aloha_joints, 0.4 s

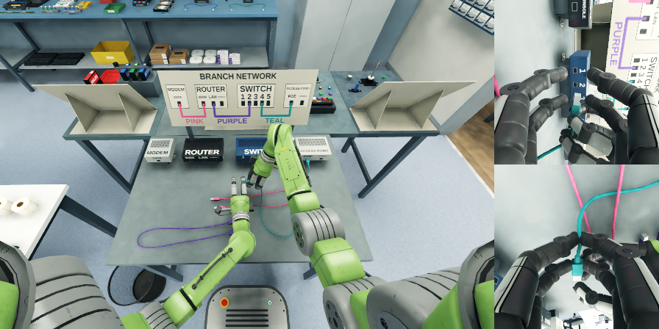R joints -11 6 52 39 157 124 -21, 530 -26 69, -12 32 -94, -98 12 17, 0, tips 18 -2 146, 18 7 147, -18 12 146, -18 -11 145. L joints -43 -17 12 86 80 55 76, 526 35 73, 98 9 -17, 17 -2 99, 20, tips 18 18 146, 18 -18 147, -18 -18 146, -18 18 146. Torso joints 793. Base. Head 0 54. Camera 106 0 780, 59 0 -81, 0 -100 0
[-0.750, -0.293, 0.210, 1.503, 1.402, 0.963, 1.330, 0.16, 0.018, 0.018, 0.146, 0.018, -0.018, 0.147, -0.018, -0.018, 0.146, -0.018, 0.018, 0.146, -0.188, 0.107, 0.903, 0.689, 2.734, 2.172, -0.368, 0.00, 0.018, -0.002, 0.146, 0.018, 0.007, 0.147, -0.018, 0.012, 0.146, -0.018, -0.011, 0.145, 0.793, 0.000, 0.000, 0.000, -0.001, 0.942]

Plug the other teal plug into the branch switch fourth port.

[-0.760, -0.438, 0.270, 1.668, 1.563, 1.026, 1.291, 0.19, 0.018, 0.021, 0.146, 0.018, -0.020, 0.146, -0.018, -0.020, 0.146, -0.018, 0.020, 0.146, -0.184, 0.085, 0.904, 0.728, 2.723, 2.154, -0.251, 0.00, 0.018, 0.027, 0.127, 0.018, -0.033, 0.117, -0.018, -0.027, 0.120, -0.018, 0.026, 0.121, 0.793, 0.000, 0.000, 0.000, -0.001, 0.942]
